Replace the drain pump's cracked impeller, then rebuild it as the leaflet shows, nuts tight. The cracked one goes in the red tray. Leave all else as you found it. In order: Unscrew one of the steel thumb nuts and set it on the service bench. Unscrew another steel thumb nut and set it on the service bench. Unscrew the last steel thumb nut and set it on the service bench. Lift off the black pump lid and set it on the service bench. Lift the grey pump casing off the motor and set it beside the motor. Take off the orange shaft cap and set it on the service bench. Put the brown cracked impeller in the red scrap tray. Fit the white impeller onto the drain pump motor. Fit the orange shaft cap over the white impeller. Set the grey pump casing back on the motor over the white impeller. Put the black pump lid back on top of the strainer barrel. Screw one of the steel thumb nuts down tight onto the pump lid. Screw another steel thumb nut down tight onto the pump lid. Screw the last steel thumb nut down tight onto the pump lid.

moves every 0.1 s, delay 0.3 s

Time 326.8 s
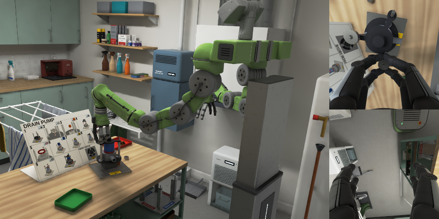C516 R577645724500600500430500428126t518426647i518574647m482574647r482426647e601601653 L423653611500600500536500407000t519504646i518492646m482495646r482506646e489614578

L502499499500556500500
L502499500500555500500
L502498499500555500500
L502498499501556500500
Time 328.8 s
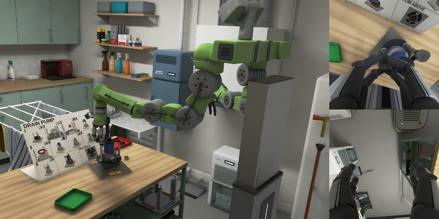C516 R577645724500600500430500428126t518426647i518574647m482574647r482426647e601601653 L423653611500600500551500586000t519501645i518494646m482495646r482506646e492598576

hold
Lt499494497i500513494m500514493r500485493
Lr500484493
Lt499499498i500508496m500509495r500490495
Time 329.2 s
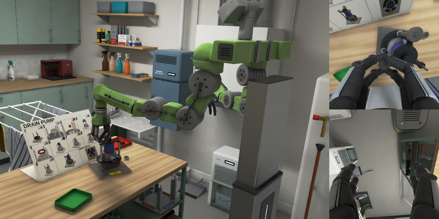C516 R577645724500600500430500428126t518426647i518574647m482574647r482426647e601601653 L423653611500600500580500559000t519501645i518494646m482495646r482507646e492597576

L502498499500497500500t499507500i500499499m500498498r500500498
L502498499500479500500t499513502i500492501m500491500r500508500
L502497499500459501500t499514503i500490502m500491501
L501498499500450501500t499511502i500490501m500492501r500508501
L501500500500448500500t500504501i500494501r500504501
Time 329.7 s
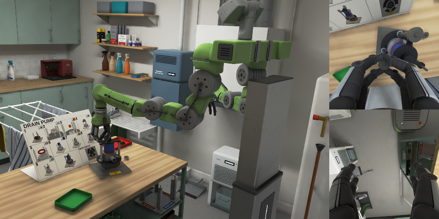C516 R577645724500600500430500428126t518426647i518574647m482574647r482426647e601601653 L423653611501600500572499569000t519507645i518493645m482492645r482508646e492597576

L500500499500447500500t500500499i500499500m500498500r500501500
L501500499500448500500t500498499
L501500499500448500500t500499500
L501499499500448500500
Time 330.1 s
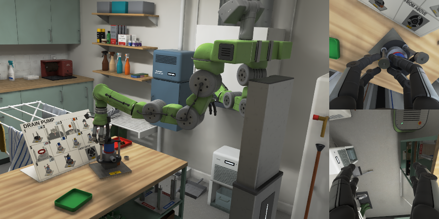C516 R577645724500600500430500428126t518426647i518574647m482574647r482426647e601601653 L423652611500600500494500600016t518516647i518484647m482485646r482515647e491601577

L501499499500448500500
L501499499500448500500
L501499499500448500500
L501499500500448500500
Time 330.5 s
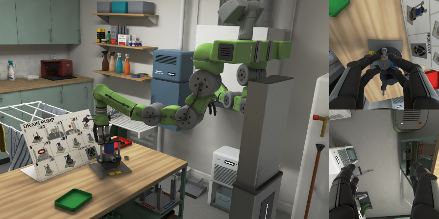C516 R577645724500600500430500428126t518426647i518574647m482574647r482426647e601601653 L423652611500600500433500574015t518515647i518485647m482485646r482515646e491605577

L501499500500448500500
L501499499500448500500
L501499499500448500500
L501499499500447500500
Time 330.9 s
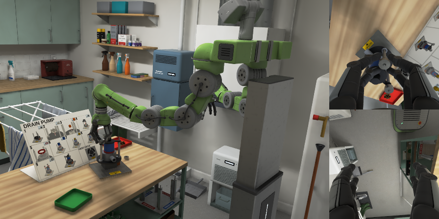C516 R577645724500600500430500428126t518426647i518574647m482574647r482426647e601601653 L423652611500600500400500496015t518515647i518485647m482485646r482515646e490608577

L501499499500448500500
L501499499500448500500
L501499499500448500500
L501499499500448500500
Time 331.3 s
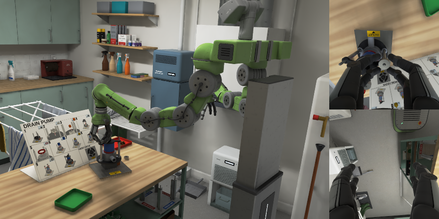C516 R577645724500600500430500428126t518426647i518574647m482574647r482426647e601601653 L423652611500600500432500426015t518515647i518485647m482485646r482515646e490611578

L501500499500448500500
L501499499500448500500
L501500499501448500500
L501499499500448500500
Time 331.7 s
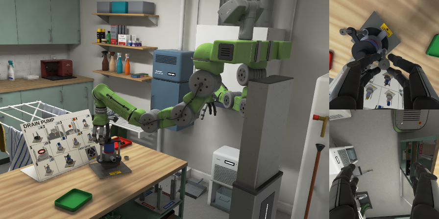C516 R577645724500600500430500428126t518426647i518574647m482574647r482426647e601601653 L423652611500600499495499400015t518515647i518485647m482485646r482515646e489613578

L501499499500448500500
L501499499500448500500
L501500499500448500500
L501499499500448500500
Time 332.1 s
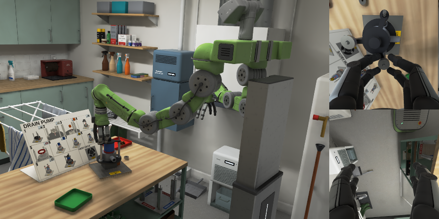C516 R577645724500600500430500428126t518426647i518574647m482574647r482426647e601601653 L423652611500600500566500425015t518515647i518485647m482485646r482515646e488615578

L502499499500448501500
L502499499500452501500
L501499499500470500500
hold
